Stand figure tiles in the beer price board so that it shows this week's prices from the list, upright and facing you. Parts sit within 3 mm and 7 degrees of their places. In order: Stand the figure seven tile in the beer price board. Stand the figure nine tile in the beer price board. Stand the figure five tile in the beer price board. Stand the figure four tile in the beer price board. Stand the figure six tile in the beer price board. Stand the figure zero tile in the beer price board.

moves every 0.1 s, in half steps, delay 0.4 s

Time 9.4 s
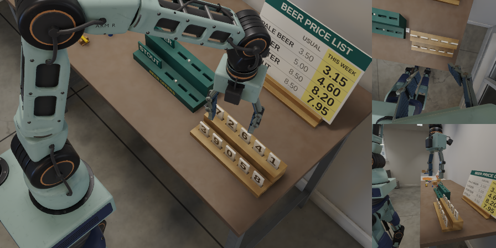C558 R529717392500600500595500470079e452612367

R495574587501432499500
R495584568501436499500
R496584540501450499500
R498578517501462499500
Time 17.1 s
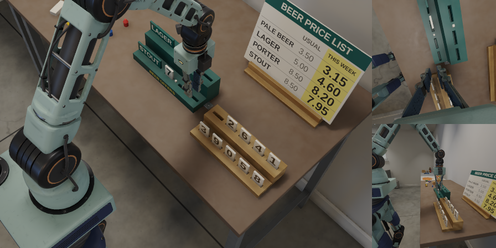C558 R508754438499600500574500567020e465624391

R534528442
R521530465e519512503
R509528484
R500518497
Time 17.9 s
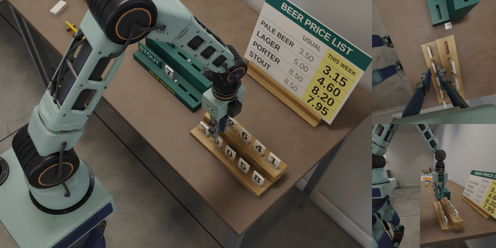C558 R525762409499600500574501567020e475626382

R501518501501500499500
R500526500
R500526497
R500520500
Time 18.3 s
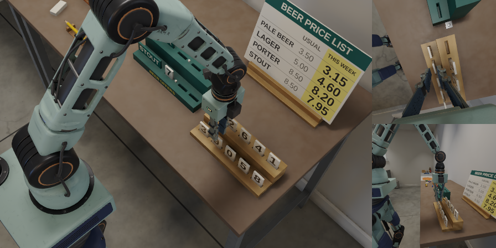C558 R525763409499600500574501567020e476626382

R500514500
R500508500
hold
hold
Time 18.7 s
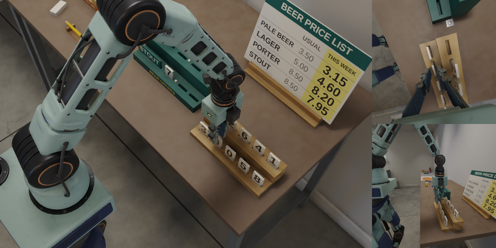C558 R525768409500600500574500567020e478628383

R500500500500500500480
hold
hold
hold
hold
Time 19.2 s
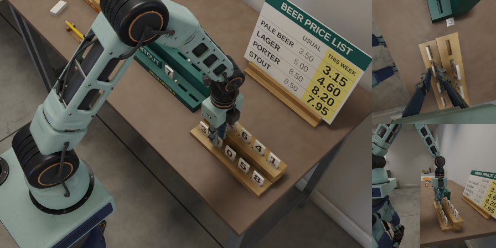C558 R525769409500600500574500567020e480629384

hold
R500496500
R500478500
R500456500
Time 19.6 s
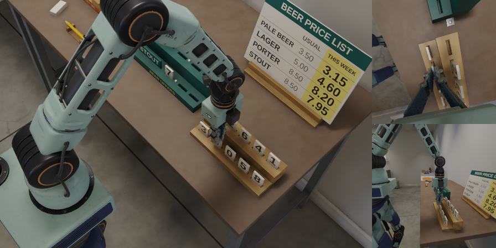C558 R525769409500600500574500567005e480629384

R500434500
R497422506
R489422525
R478432548
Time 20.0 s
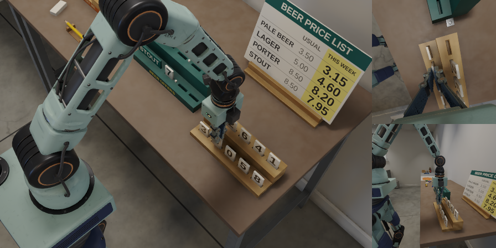C558 R525767410500600500574500567005e478628383

R467464570
R458500583
R455516592
R455518592
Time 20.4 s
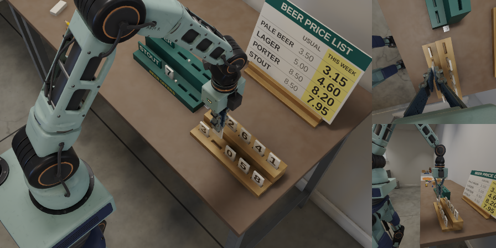C558 R524752411500600501574499567005e470621379

R452518592
R455518589
R457518590
R458520586
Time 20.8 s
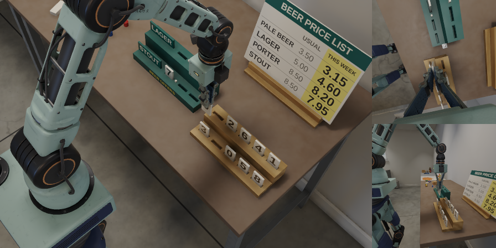C558 R516749428500600500574500567005e466622385

R464528570
R474536549e497526543
R487536526
R498530509
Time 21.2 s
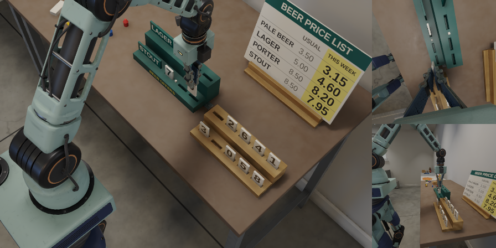C558 R505752448500600500574500567005e464626395

R501518499
R500506497500500500500
hold
hold
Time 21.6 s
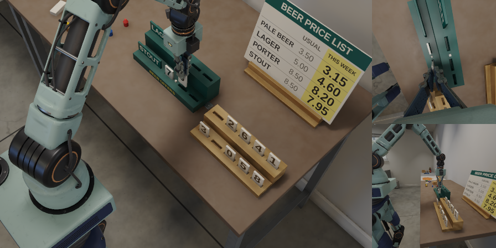C558 R499759460500600500574500567005e464632405

R500500500
hold
R500502500
R501508501
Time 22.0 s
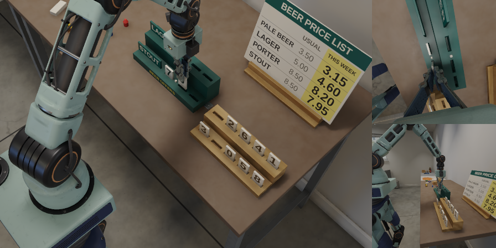C558 R499762459500600500574500567005e465632405

R501516501499500501500
R500522500
R500524500
R500522500
R500514500
hold
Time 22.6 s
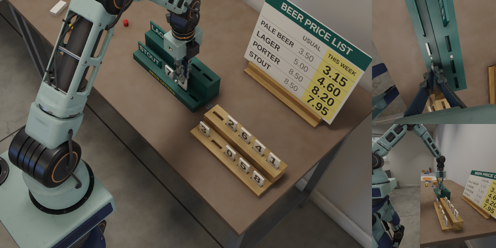C558 R500763460500600499574501567005e465634406

hold
R500502500500500500510
R500502500500500500507
hold
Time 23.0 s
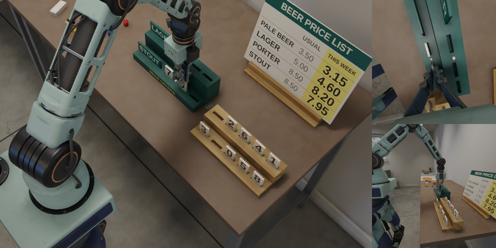C558 R500768460499600499574501567005e467636408

hold
R500488500
R500468500
R504448493
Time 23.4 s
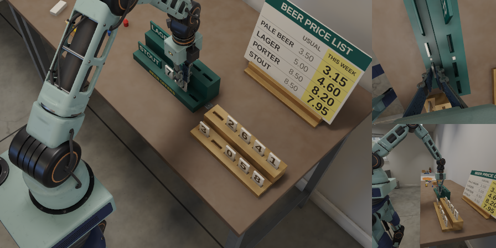C558 R500768460499600500574501567014e467636408

R513434479
R527442455
R544466427
R555490409500500500507
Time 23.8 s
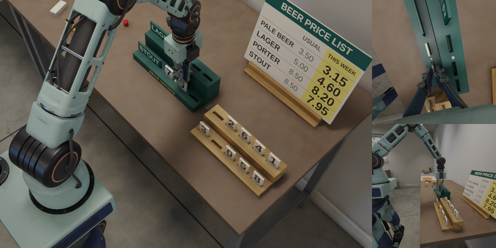C558 R500765460500600500574501567013e466634407

R557498406
R557498406
R557498406
R556500405e518494465
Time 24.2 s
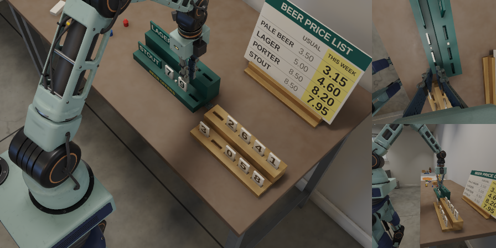C558 R505754450500600500574500567013e465627397

R557500406e517496467
R557498406
R556498405
R557500404
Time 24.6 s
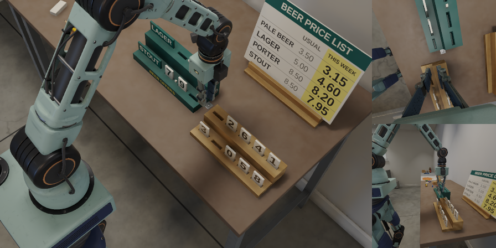C558 R518753429500600500574500567020e470624387

R557502406
R550514418
R536532439
R523544462
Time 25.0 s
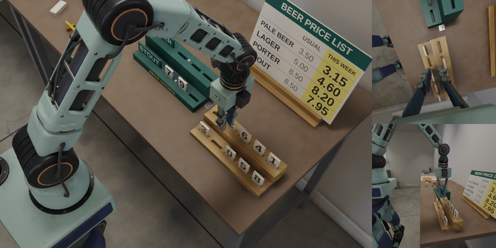C558 R531753409500600500574500567020e475624379

R511540485
R501528499
hold
R500502500
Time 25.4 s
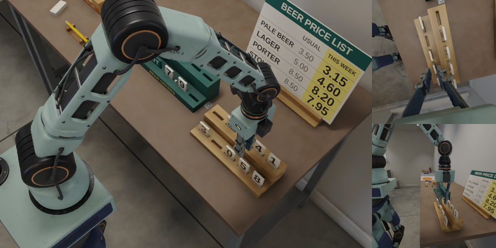C558 R542757391499600500574500567020e482627372

hold
hold
R501508501
R501518501
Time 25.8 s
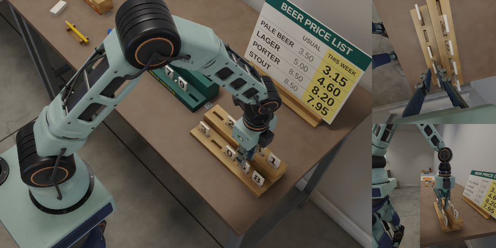C558 R543763389500600500574500567020e486630372

R501524501
R500524500
R500520500
R500514500
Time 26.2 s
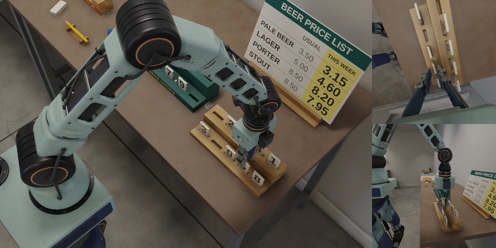C558 R543764389500600500574500567020e486630372

hold
hold
R500500500501500499480
hold
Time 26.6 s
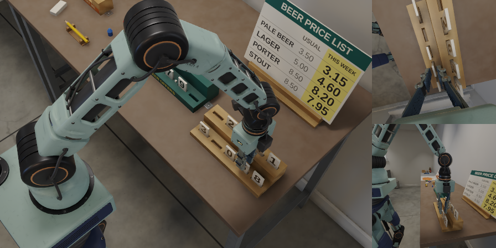C558 R543769390500600500574500567020e489632373

hold
hold
hold
hold
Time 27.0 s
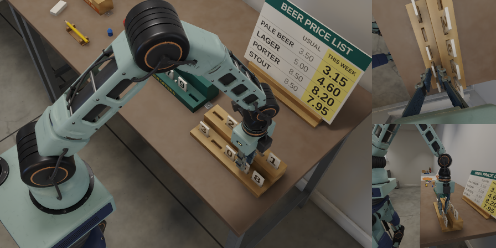C558 R544769390500600501574499567017e489633373

R500496500
R500478500
R500458500
R500434500e464470498
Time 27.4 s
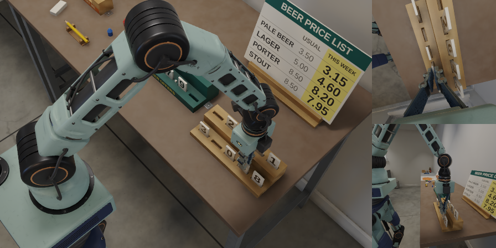C558 R544769390500600501574499567005e489633373

R497420506
R486420525
R474432547
R461464570
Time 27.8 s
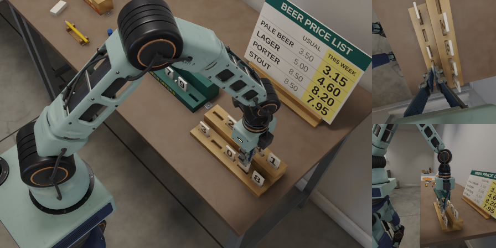C558 R543763389500600501574499567005e487630372

R453498585
R449514589
R448514591
R450514592
